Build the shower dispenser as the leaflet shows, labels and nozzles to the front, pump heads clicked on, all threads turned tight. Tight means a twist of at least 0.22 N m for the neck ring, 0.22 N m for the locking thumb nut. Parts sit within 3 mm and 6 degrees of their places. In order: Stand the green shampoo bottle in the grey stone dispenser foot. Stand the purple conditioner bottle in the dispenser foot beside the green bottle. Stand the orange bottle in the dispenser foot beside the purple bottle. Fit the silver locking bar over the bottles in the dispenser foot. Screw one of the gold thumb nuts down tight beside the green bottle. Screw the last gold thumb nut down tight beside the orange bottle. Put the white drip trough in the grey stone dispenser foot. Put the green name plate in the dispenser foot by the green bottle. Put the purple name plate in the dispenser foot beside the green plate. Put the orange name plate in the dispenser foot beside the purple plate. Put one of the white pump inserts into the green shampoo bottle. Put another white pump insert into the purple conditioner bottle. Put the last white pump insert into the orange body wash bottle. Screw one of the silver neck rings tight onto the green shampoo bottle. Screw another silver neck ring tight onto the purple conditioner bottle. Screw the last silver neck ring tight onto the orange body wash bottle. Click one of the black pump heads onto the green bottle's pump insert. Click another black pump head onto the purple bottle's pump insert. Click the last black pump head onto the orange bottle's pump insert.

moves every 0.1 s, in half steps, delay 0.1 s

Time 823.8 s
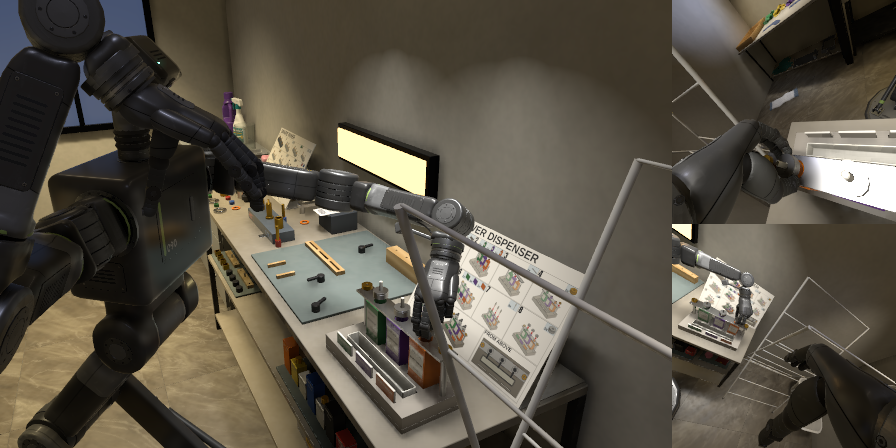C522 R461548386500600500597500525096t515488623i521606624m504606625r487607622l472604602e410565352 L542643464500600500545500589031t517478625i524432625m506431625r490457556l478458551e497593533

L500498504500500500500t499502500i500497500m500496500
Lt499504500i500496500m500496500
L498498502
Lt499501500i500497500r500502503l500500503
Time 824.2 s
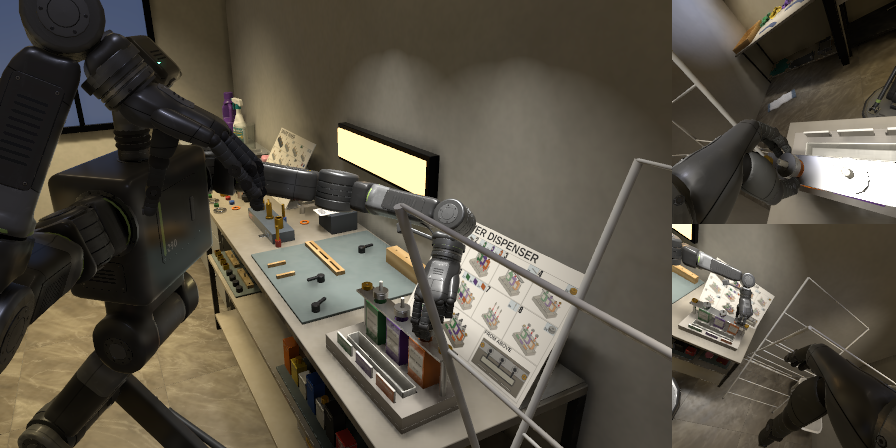C522 R461548386500600500597500525096t515488623i521606624m504606625r487607622l472604602e410565352 L542643464500600500545500589039t516481625i524428625m506426625r490457556l478458551e497593533

L498498502500498500500r500504505l500501503
L500498504500480500500r500501505l501502506e503498530
L500498504500458500500i499499500r500500503l500501503
L498498504500434500500r500500502l500500503
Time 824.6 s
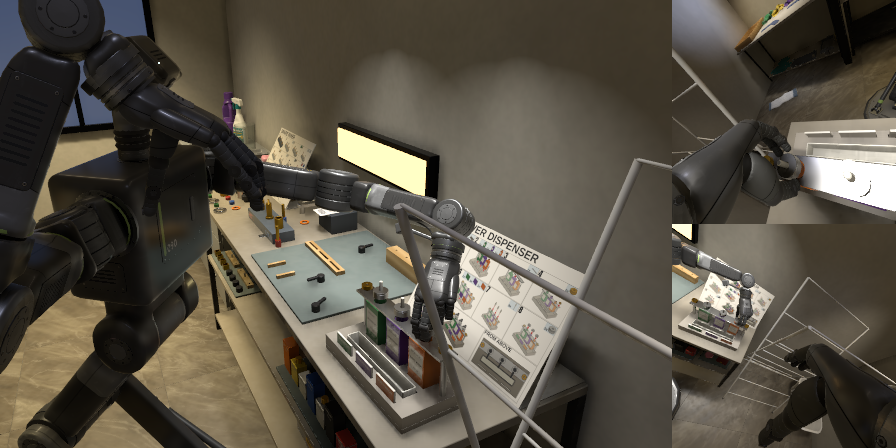C522 R461548386500600500597500525096t515488623i521606624m504606625r487607622l472604602e410565352 L542644464500600500536500593040t515481625i524426625m506426625r490459561l479460556e498593539

L498496504500418498500r500500502l500500502
L496496502498414498500r500500502e494482576
L496496500498420500500r500500502
L496498500498422500500r500500502l501500501
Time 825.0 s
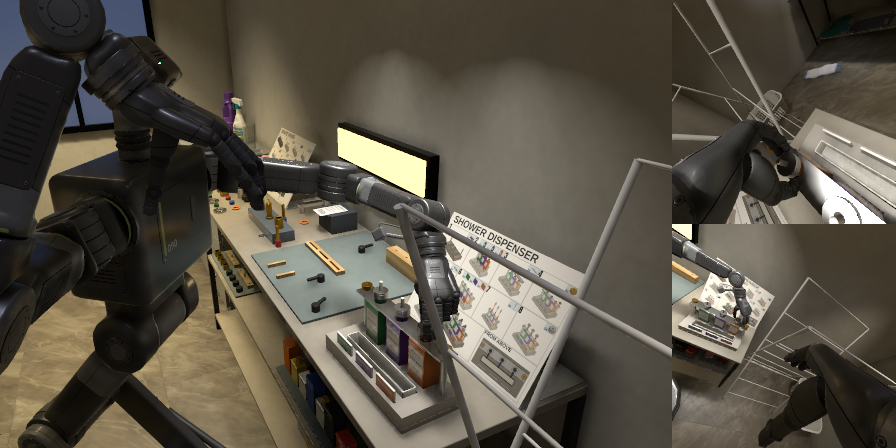C522 R461548386500600500597500525096t515488623i521606624m504606625r487607622l472604602e410565352 L542643464501600501480499598041t515481625i523425625m506426625r490459564l478460558e497590554

L498498502498424500500r500500502e499482516
L498496502498424500500
L498498502500418500500l500501501
L500498502500410500500
